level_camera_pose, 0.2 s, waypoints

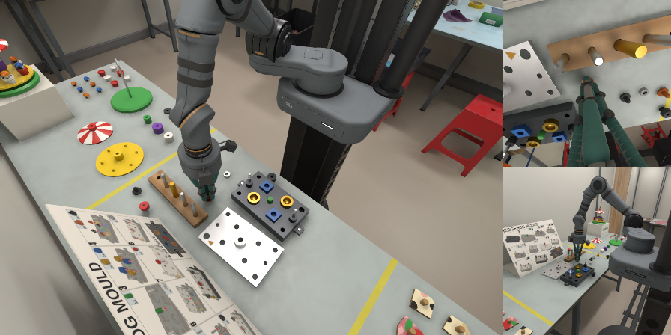R -110 632 406, 0 100 0, -98 0 22, 10. Base. Camera 657, 3 78 63, 100 -3 0
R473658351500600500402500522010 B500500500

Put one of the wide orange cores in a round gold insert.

R475653351500600500402500522000
